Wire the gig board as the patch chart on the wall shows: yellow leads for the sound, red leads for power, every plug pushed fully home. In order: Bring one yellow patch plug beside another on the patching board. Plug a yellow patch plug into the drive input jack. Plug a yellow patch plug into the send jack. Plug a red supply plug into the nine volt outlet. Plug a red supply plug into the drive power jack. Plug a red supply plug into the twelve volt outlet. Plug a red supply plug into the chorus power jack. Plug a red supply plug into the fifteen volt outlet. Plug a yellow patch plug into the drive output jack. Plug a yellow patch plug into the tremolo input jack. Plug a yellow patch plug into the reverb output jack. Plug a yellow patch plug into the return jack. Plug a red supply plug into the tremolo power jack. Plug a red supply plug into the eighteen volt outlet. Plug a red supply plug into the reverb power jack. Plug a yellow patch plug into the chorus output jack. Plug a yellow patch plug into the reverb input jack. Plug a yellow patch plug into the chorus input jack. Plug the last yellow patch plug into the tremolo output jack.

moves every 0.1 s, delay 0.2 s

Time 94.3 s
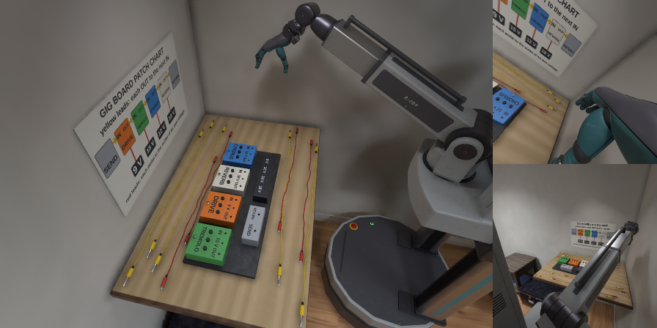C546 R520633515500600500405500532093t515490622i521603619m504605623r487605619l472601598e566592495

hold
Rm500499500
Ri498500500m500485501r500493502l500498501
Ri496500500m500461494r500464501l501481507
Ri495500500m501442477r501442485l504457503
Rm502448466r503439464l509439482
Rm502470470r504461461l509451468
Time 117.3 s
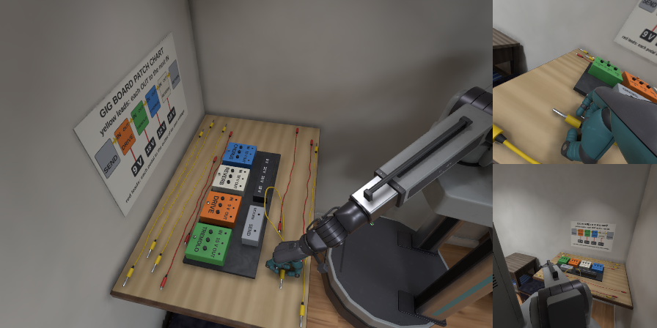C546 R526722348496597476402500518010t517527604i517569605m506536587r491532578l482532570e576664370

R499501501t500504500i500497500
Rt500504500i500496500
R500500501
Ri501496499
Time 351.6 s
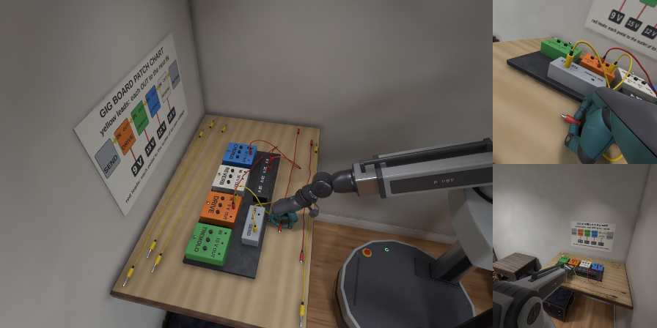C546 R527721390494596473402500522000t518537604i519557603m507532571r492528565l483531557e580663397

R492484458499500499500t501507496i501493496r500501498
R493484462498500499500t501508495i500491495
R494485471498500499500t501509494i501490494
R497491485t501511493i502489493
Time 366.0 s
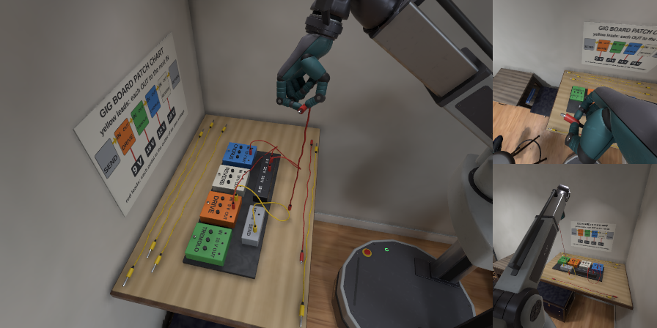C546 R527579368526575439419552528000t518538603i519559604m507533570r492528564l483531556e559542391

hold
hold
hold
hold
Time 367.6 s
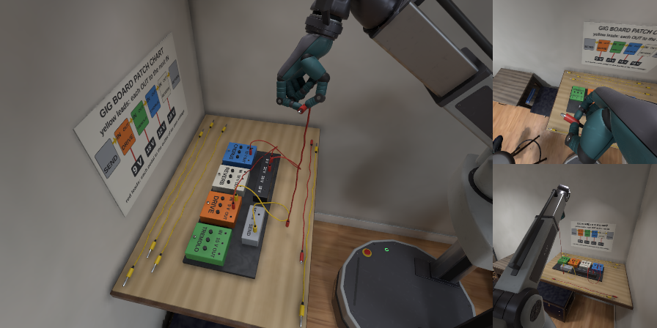C546 R527579368526575439419552528000t518538603i519559604m507533570r492528564l483531556e559542391

hold
hold
hold
hold
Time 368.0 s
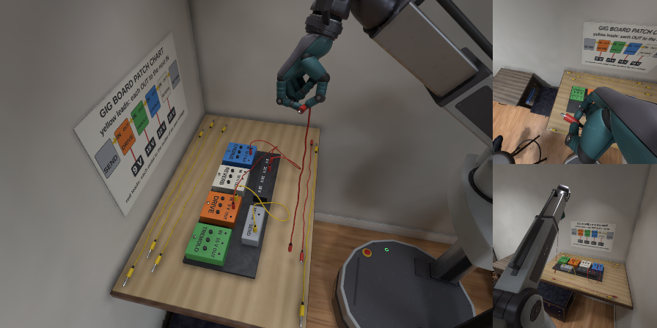C546 R527579368526575439419552528000t518538603i519559604m507533570r492528564l483531556e559542391

hold
hold
hold
hold
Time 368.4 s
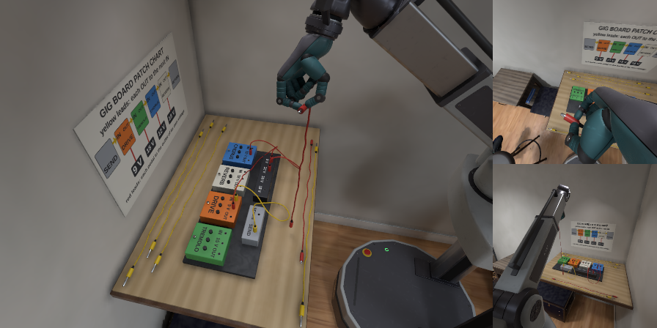C546 R527579368526575439419552528000t518538603i519559604m507533570r492528564l483531556e559542391

hold
hold
hold
hold
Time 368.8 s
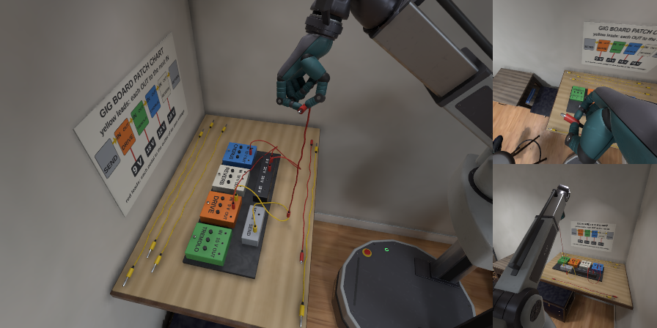C546 R527579368526575439419552528000t518538603i519559604m507533570r492528564l483531556e559542391

hold
hold
hold
hold
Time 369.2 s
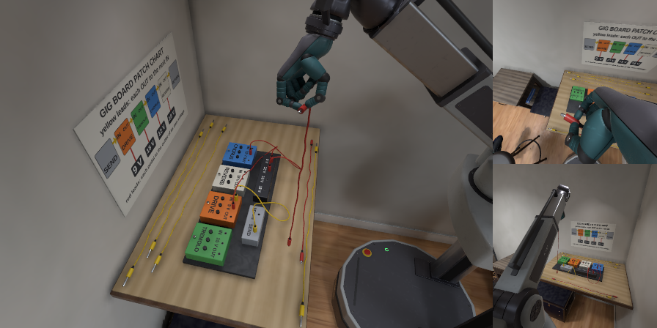C546 R527579368526575439419552528000t518538603i519559604m507533570r492528564l483531556e559542391

hold
hold
hold
hold
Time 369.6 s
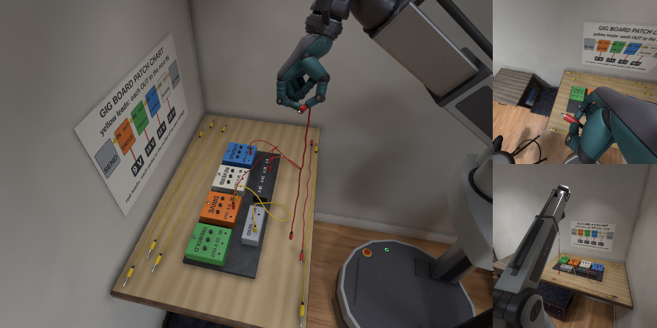C546 R527579368526575439419552528000t518538603i519559604m507533570r492528564l483531556e559542391

hold
hold
hold
hold
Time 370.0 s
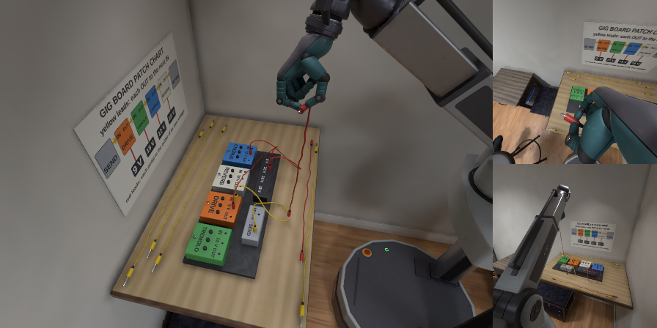C546 R527579368526575439419552528000t518538603i519559604m507533570r492528564l483531556e559542391

hold
hold
hold
hold
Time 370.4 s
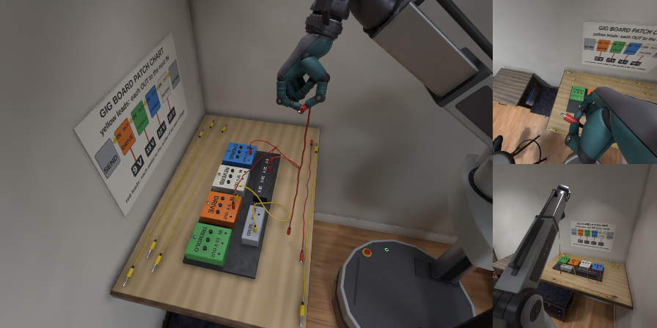C546 R527579368526575439419552528000t518538603i519559604m507533570r492528564l483531556e559542391

hold
hold
hold
hold
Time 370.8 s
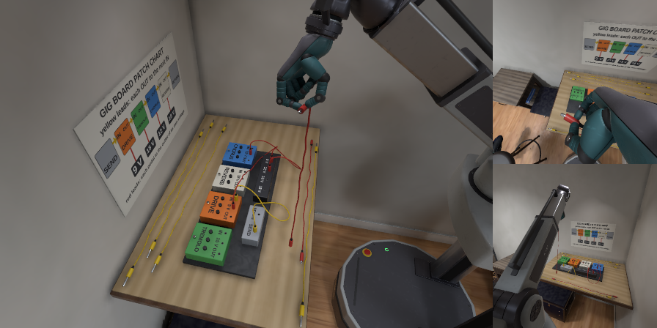C546 R527579368526575439419552528000t518538603i519559604m507533570r492528564l483531556e559542391

hold
hold
hold
hold
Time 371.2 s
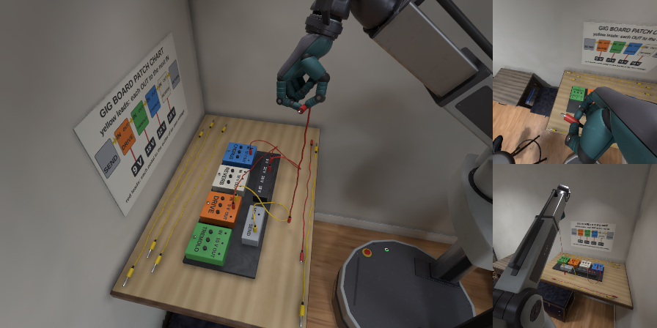C546 R527579368526575439419552528000t518538603i519559604m507533570r492528564l483531556e559542391

hold
hold
hold
hold
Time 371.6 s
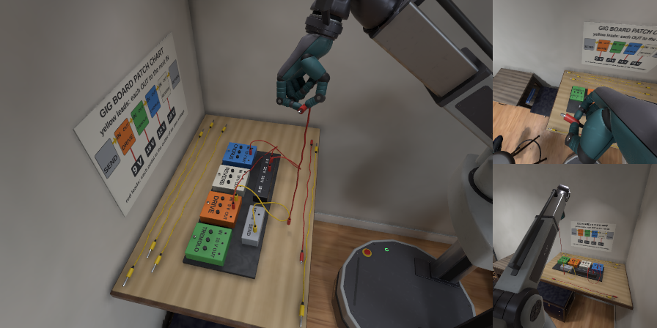C546 R527579368526575439419552528000t518538603i519559604m507533570r492528564l483531556e559542391

hold
hold
hold
R497499495
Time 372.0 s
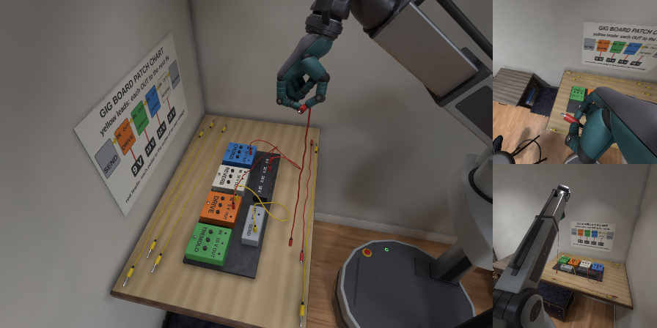C546 R527579368526575439419552528000t518538603i519559604m507533570r492528564l483531556e559542391

R495498488
R492497481
R491497477
R490498475
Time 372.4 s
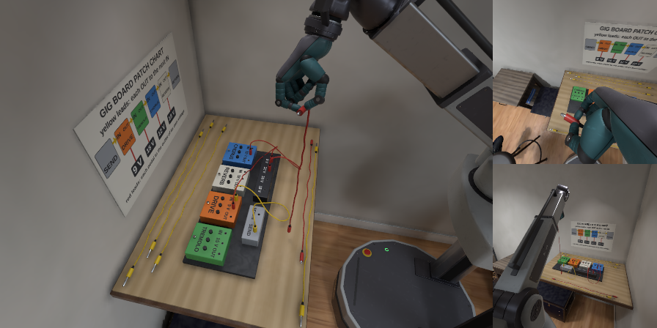C546 R525578364526575439419552528000t518538603i519559604m507533570r492528564l483531556e557541387

R489498474
R489499474
R490500474
R490501474
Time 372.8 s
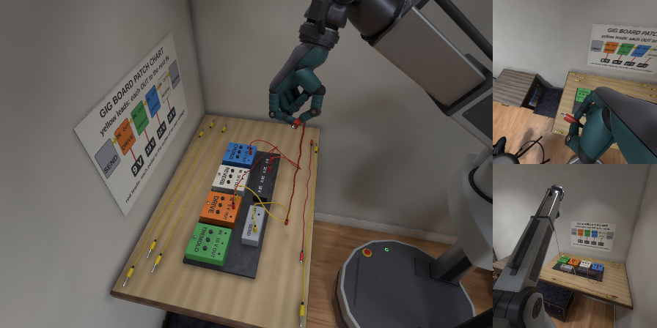C546 R521578353527575439419552528000t518538603i519559604m507533570r492528564l483531556e553540377

R490502474
R491505476
R492509479501500501500
R494515486
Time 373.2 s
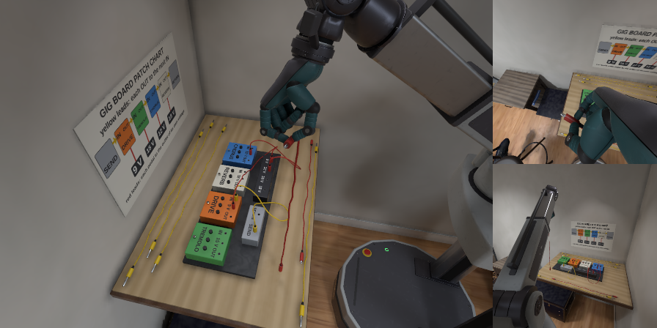C546 R517578341527575439419552528000t518538603i519559604m507533570r492528564l483531556e549541367

R497520494502499501500
R501525508504500502500
R503528519507500503500
R505533528510500504500t502507496i501495498
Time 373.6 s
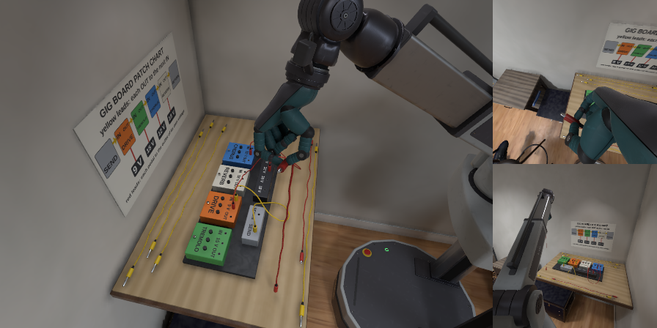C546 R515586335526577442418550529000t518538603i519559604m507533570r492528564l483531556e549548363

R506537532512501504500t502508495i501494497
R507538534514502503500t502509494i502492496
R507537535516502502500t502511493i502491495
R507537537517502500500t501512493i502490495
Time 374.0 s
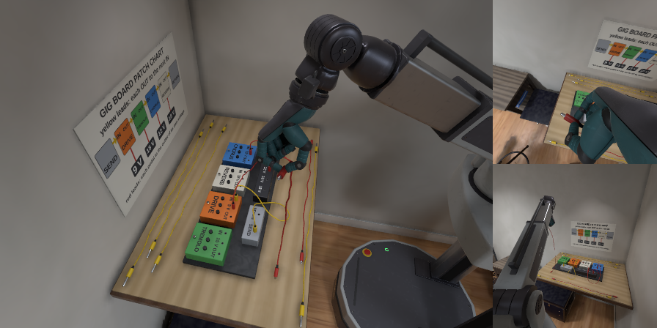C546 R518601347521586453416541537000t519538603i519559604m507533570r492528564l483531556e555560367

R507536537518503499500t501513492i501489494
R507535537519504499500
R507535537519504498500i502490494
R507535537519504497500t502513491
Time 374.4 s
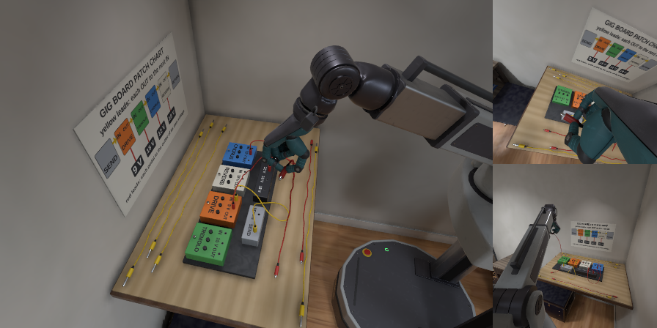C546 R521617363520595474418530548000t518538604i519558604m507533570r492528564l483531556e559572368

R507535537519504496500
R507535537518504495500
R507535537518504494500
R507534537518503493500
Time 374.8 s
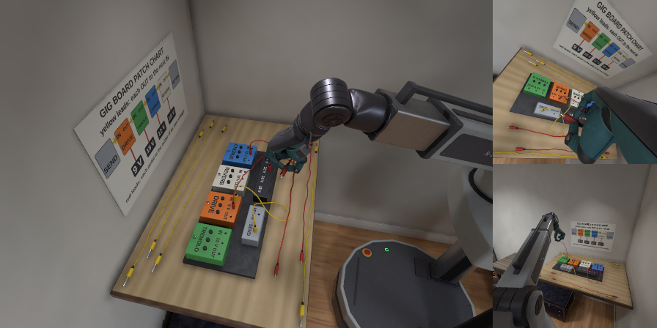C546 R524632379523597499422519559000t519538604i521558604m507533570r492528564l483531556e560586369

R508533537518502493500
R508532535518500492500
R509531534517499492500
R510529533517498491500
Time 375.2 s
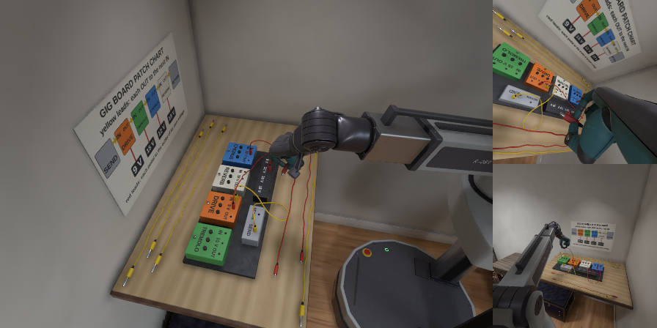C546 R528646395532592522425511566000t519538604i522558604m507533570r492528564l483531556e559601371

R510528532517497491500
R509528531517497491500
R508529532516497490500
R504530532515495490500
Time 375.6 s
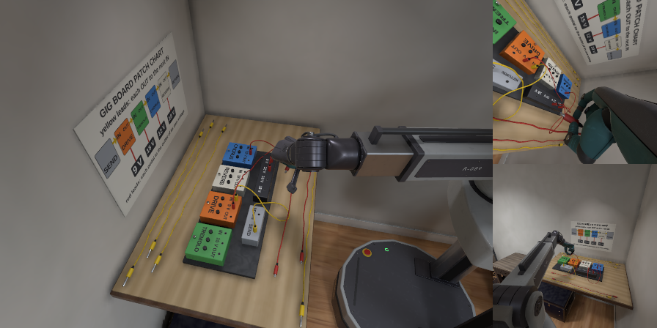C546 R532658409542579544424504565000t519538604i522558604m507533570r492528564l483531556e559617373

R500529532515494490500
R496529531515492491500
R491529530514491492500
R484531526514490492500
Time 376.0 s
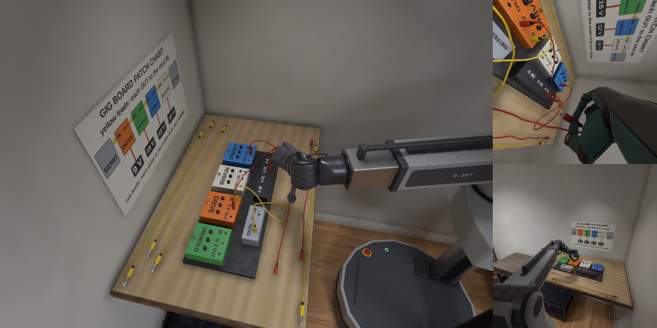C546 R534669423548561563420501560000t519538604i522558604m507533570r492528564l483531556e558635378

R477534521513490492500
R470534518512491492500
R466532515510493493500
R473531510507495495500t502514490
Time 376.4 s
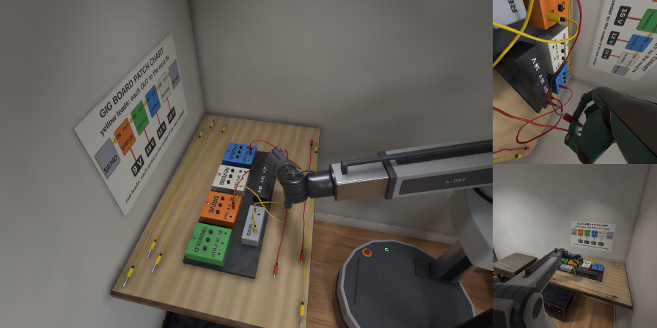C546 R527682433544541580413501549000t519538604i522558604m507533570r492528564l483531556e552653382

R484528505504497498500
R494522502501498500500
R498517501t502512491i499492496
R500509501t501508495i499495498
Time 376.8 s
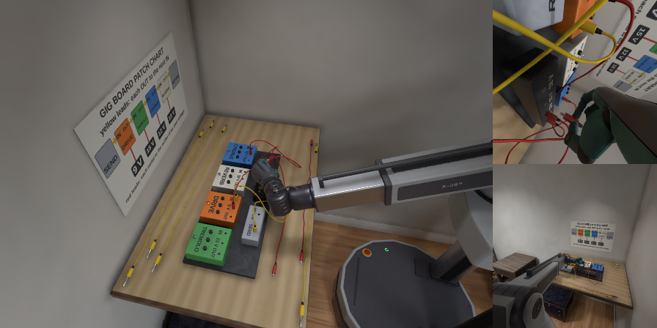C546 R517694437542530585410502544000t519538604i522558604m507533570r492528564l483531556e545666383

Rt500506496i498496498
hold
Ri500496498
hold
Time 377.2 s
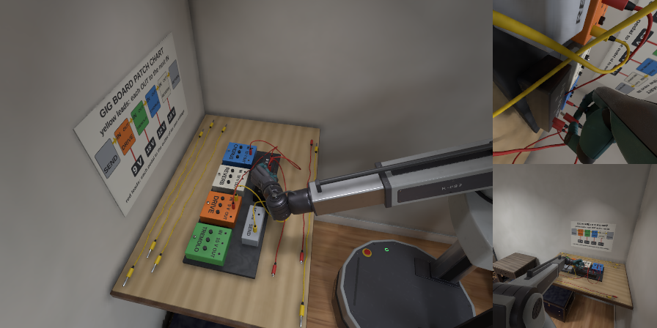C546 R517697437541531586410502543000t519538604i519558604m507533570r492528564l483531556e546668383

hold
hold
hold
hold
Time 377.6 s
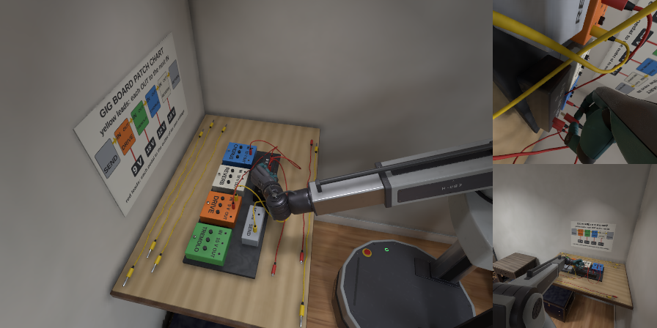C546 R517697437541531586410502543000t519538604i519558604m507533570r492528564l483531556e545668383

R500504499503500493500
R499507498505500488500
R499505498504499490500
R500501500501500496500
R500500501
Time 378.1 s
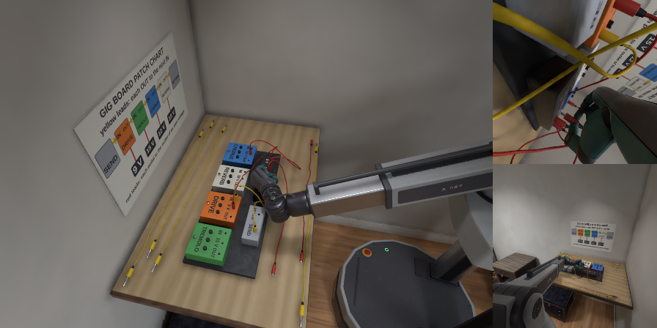C546 R517698436544522587410509543000t519538604i519558604m507533570r492528564l483531556e543671381

hold
hold
hold
Rt499505497i501495497
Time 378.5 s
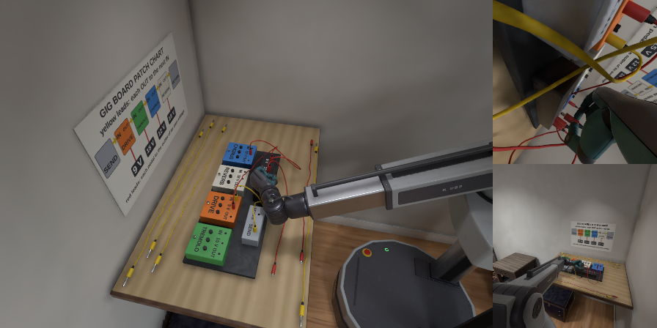C546 R517698436544521587410510543000t519538604i519558604m507533570r492528564l483531556e543671381

R500500501502500501500
hold
R500502501
hold
R499502502
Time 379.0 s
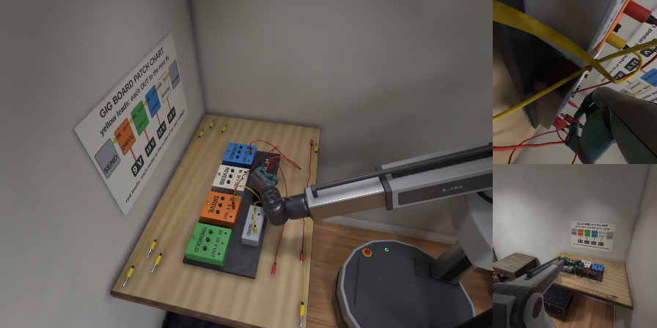C546 R517698436544520587410509543000t518538604i519558604m507533570r492528564l483531556e543672381

hold
R500502501
hold
R500502501
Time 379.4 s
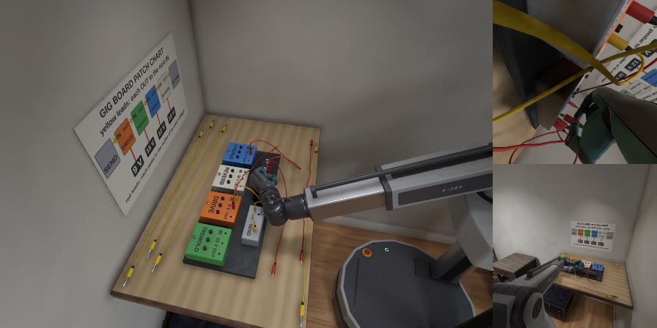C546 R517699436544520587410509543000t518538604i519558604m507533570r492528564l483531556e543673381

hold
R500502501
R500502501
R500502501
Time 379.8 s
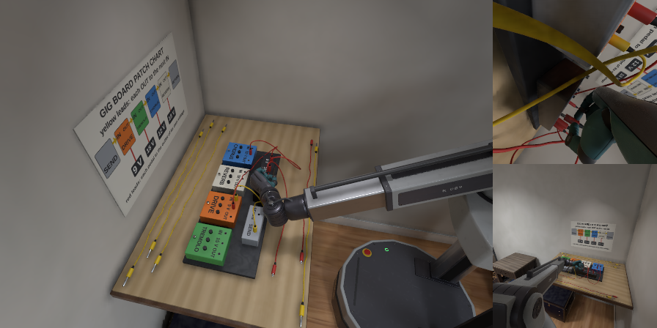C546 R517700436544520587410509543000t518538604i519558604m507533570r492528564l483531556e543674381

R500500501t501507497i501494497
hold
hold
hold
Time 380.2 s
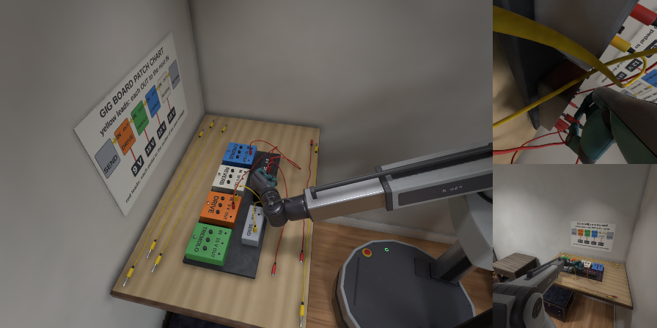C546 R517700436544520587410509543000t518538604i519558604m507533570r492528564l483531556e543674381

hold
Rt500506496i501495497
R500501501t500508495i501493496
R500503501
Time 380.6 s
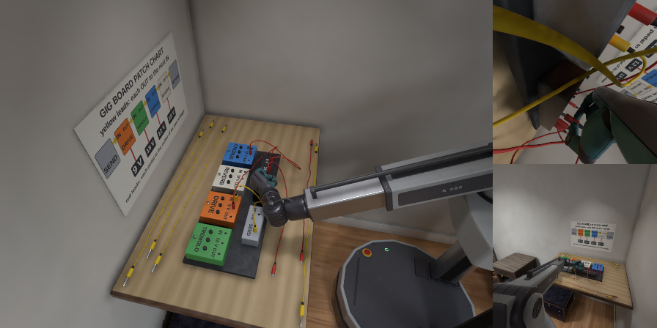C546 R517700436544520587410509543000t518538604i519558604m507533570r492528564l483531556e543674381

R500504501t501509494i502492495
R500505501t502510494i502491495
R500505501t502512493i502490494
R500506502t502514491i502488493
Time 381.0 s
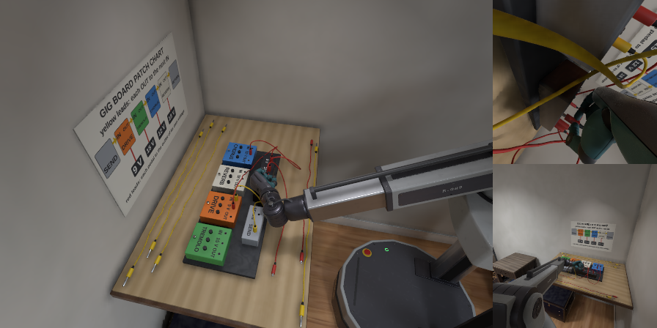C546 R517701436544520587410509543000t517538604i519558603m507533570r492528564l483531556e543674381

R500507502t503515489i503486491
R500507502t503517488i503485490
R500507501t504519486i504484488
R500507501
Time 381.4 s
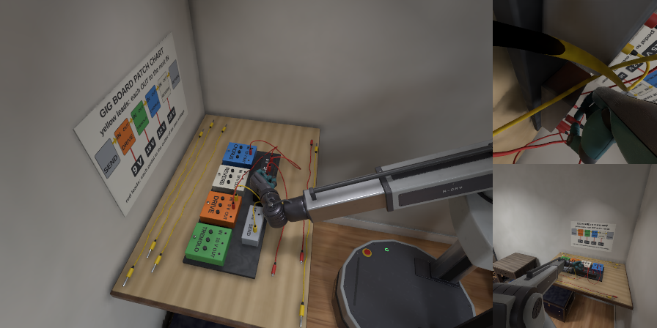C546 R517702436544520587410508543000t516539604i519557603m507533570r492528564l483531556e543676381

R500507502
R500508502
R500508502
hold
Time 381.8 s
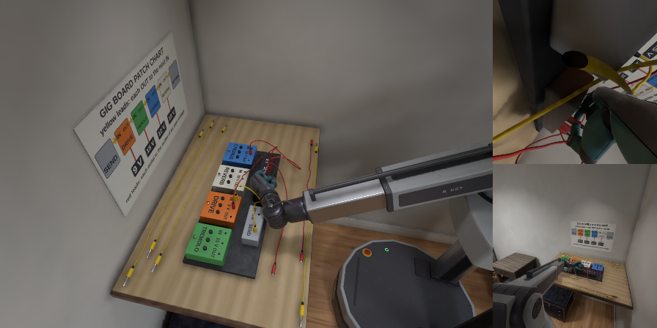C546 R517703436544520587410508543000t515539604i519558603m507533570r492528564l483531556e543677381

R500507501
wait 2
R500504501
R500501501
R500499501
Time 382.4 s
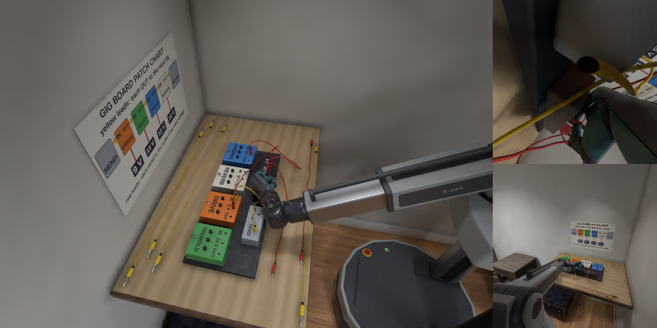C546 R517703436544521587410508543000t513539604i519558603m507533570r492528564l483531556e543677381

hold
hold
Rt505518487i504484489
Rt503509495i502492496
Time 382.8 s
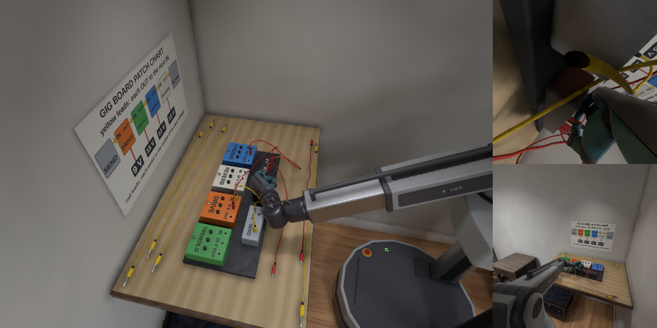C546 R517703436544521587410509543000t515539604i519558603m507533570r492528564l483531556e543676381

Rt499500500i500501500r499500500
Rt500499500r500500499
Rt500499500i499501500r501500500
Rt500499500i499501500r501500500
Rt500498500
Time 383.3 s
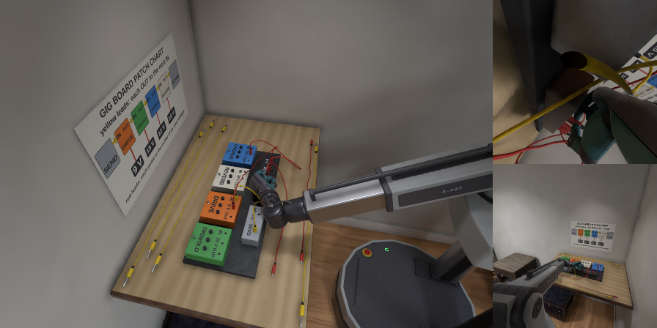C546 R517703436544520587410509543000t514538604i519559603m507533570r492528564l483531556e543676381

Rt500494500i499505501m500500502r499500501l500500502
Rt502491500i499509502m500500506r499501505l499500506
Rt503493501m500500509r499501505l500499507
Rt502497500i499504501m500502508r499502510l499501507
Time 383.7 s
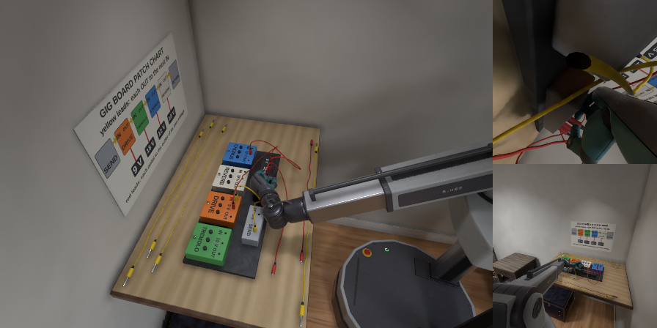C546 R517703436544520587410509543000t514534604i518562604m507533571r493528565l483531557e543676381

Ri499500500m500503509l500500504
Rt501500499i500499500m500502504r499502506
Rm500501503r499501503l500501506
Rm500501503r500501502
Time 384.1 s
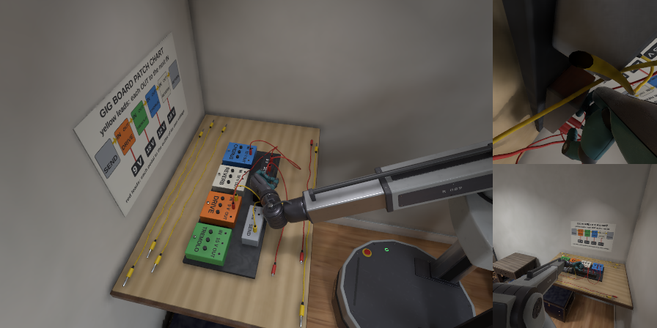C546 R517703436544520587410509543007t517529604i517568605m507535582r492530575l482531565e543676381

hold
Rm499501503l500501502
Rt500499500m499501502
R497498496499499501500i500501500
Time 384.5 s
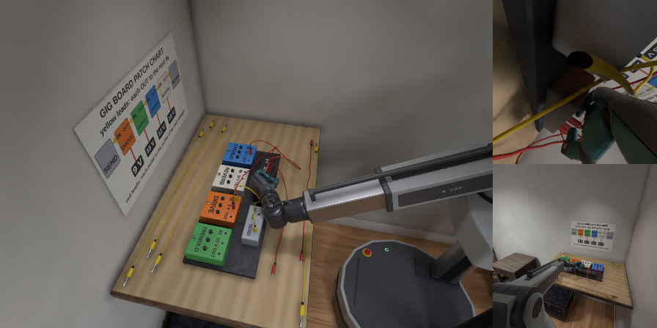C546 R517703436544520587410509543008t518529604i518567605m507536585r492532578l482532570e543676381

R494495489499498501500
R491491484496497502500
R491487484493497504500
R491484484490497505500
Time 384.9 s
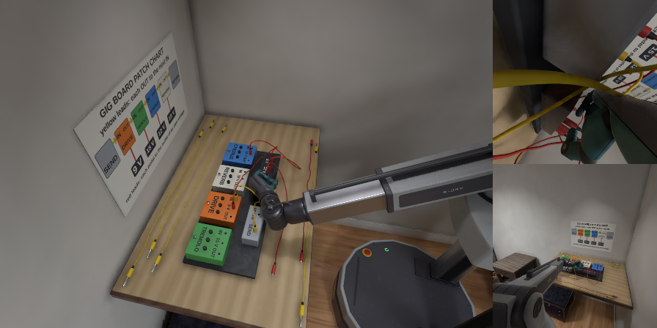C546 R515701432542523588409508541009t518528604i518568605m506536586r492532578l482532570e542674378

R491483485490497505500
R491482485490497505500
R491480486489498506500
R491477486488497506500
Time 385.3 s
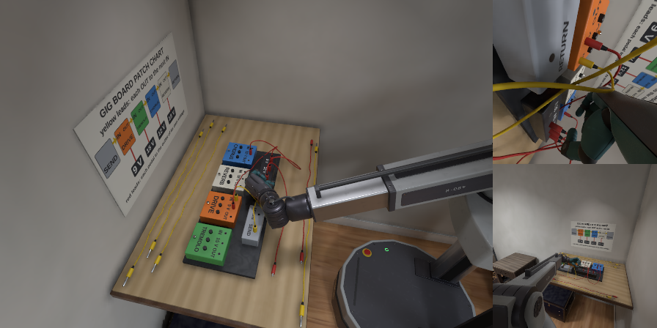C546 R511695425536538585407507536009t518528604i518568605m506536586r492532578l482532570e543662374

R492477486488497506500
R492477487489497507500
R492477488489497507500
R492476489489497507500
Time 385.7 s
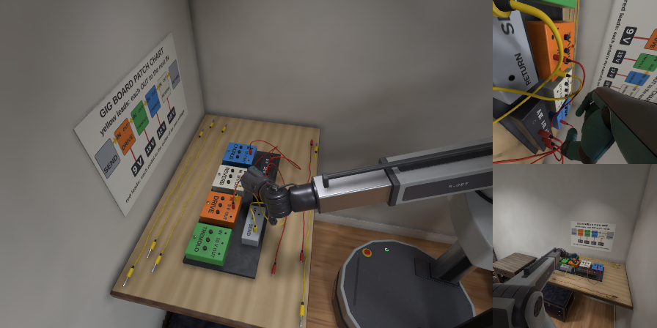C546 R507685418528555579405504531009t518528604i518568605m506536586r492532578l482532570e544648373

R493475489489497507500
R492473488489497507500
R491469487490497508500
R493475490493498506500
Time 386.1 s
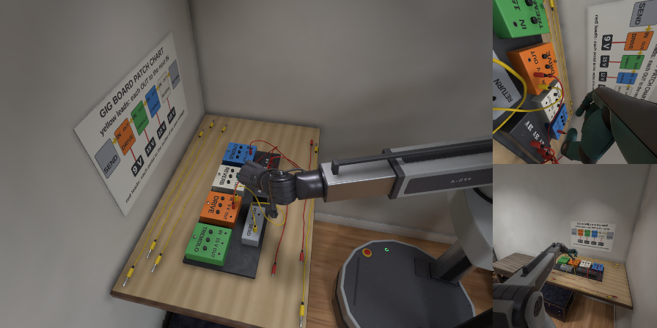C546 R503675412519569570404499526009t518528604i518568605m506536586r492532578l482532570e546635373

R497488496497499503500
R499497500
hold
hold
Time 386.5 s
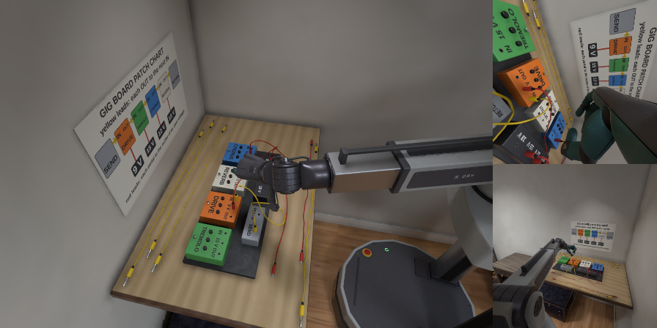C546 R501669409513574566403495525009t518528604i518568605m506536586r492532578l482532570e547628373

B504502500
B514506500
B528511500
B540516500
B549519500
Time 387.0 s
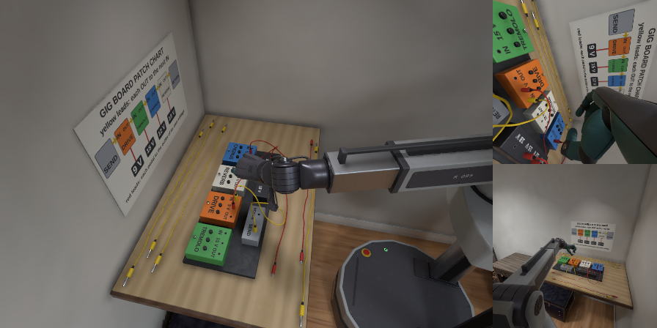C546 R498668408513574566403495525009t518528604i518568605m506536586r492532578l482532570e541628373

B554521500
B556522500
R500500501 B552521499
B545518499
